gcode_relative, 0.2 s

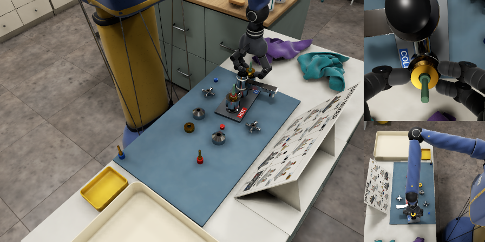R 599 111 91, 0 0 -100, -99 -12 0, 35, tips 0 -30 158, 15 27 160, -15 28 160. Camera 1189 -670 885, -54 39 -74, 64 76 -7

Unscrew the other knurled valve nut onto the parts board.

G91 G1 X-0.2 Y0.4 Z0.0 A0.0 B-0.1 C-21.0 S35.1
